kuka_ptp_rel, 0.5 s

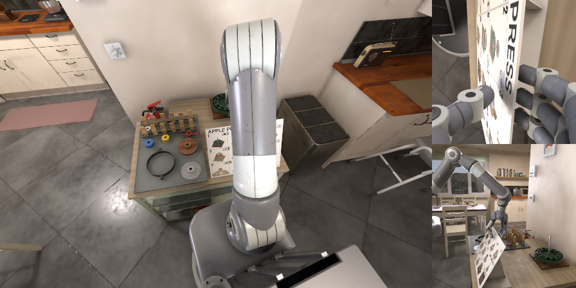R joints 5 30 -24 104 -10 70 -42, 495 -211 250, -20 3 -98, 97 -16 -20, 23, tips 0 -24 176, 30 22 178, 0 22 178, -30 22 178. Torso joints 828. Base. Camera 8 132 907, 55 -20 -81, -34 -94 0

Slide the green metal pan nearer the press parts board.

PTP_REL {A1 -0.49, A2 -3.74, A3 -0.34, A4 -5.08, A5 -2.95, A6 6.26, A7 -0.90}
GRIP(40.9)
SET_thumb({thumb_x 0.0, thumb_y -9.8, thumb_z -0.3})
SET_index({index_x 0.0, index_y 9.2, index_z 0.1})
SET_middle({middle_x 0.0, middle_y 9.2, middle_z 0.1})
SET_ring({ring_x 0.0, ring_y 9.2, ring_z 0.1})
